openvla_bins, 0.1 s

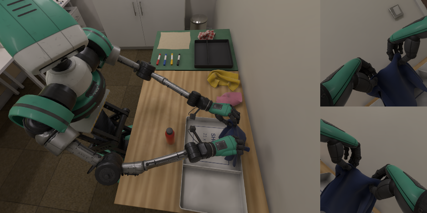R 335 170 720, 70 27 66, 68 -51 -52, 4, tips 17 42 122, 21 60 125, 4 62 125, -13 57 122, -27 59 109. L 348 88 776, 63 69 35, -62 18 76, 0, tips 17 -44 121, 21 -60 124, 4 -59 124, -12 -65 121, -28 -58 109. Base. Camera 876, -10 -56 -82

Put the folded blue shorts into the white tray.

124 128 129 128 128 128 0 128 128 128 128 128 128 128 128 128 128 128 128 128 128 128 124 127 130 128 128 128 0 128 128 128 128 128 128 128 128 128 128 128 128 128 128 128 128 128 128
